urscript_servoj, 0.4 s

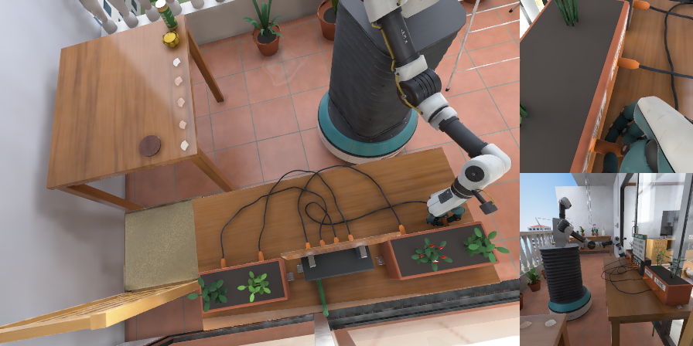R joints 55 -3 50 -28 -83 127, 695 -287 41, 56 12 -82, -34 -87 -35, 0, tips 12 38 104, 18 60 108, 7 45 63, -10 43 56, -22 41 51. Torso joints 235. Base. Camera 633 -730 1020, -36 0 -93, 44 88 -17
servoj([0.9539, -0.0486, 0.8805, -0.4920, -1.4527, 2.2150])
rq_move(255)
set_thumb([0.012, 0.038, 0.104])
set_index([0.018, 0.060, 0.108])
set_middle([0.007, 0.045, 0.063])
set_ring([-0.010, 0.043, 0.056])
set_little([-0.022, 0.041, 0.051])
set_torso([0.235])
set_base([0.000, 0.000, 0.0000])

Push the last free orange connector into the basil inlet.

servoj([0.9107, -0.0504, 0.9642, -0.4956, -1.4701, 2.1931])
set_thumb([0.018, 0.034, 0.105])
set_index([0.018, 0.060, 0.106])
set_middle([0.007, 0.043, 0.071])
set_ring([-0.010, 0.041, 0.061])
set_little([-0.021, 0.039, 0.057])
set_base([0.001, 0.000, 0.0007])
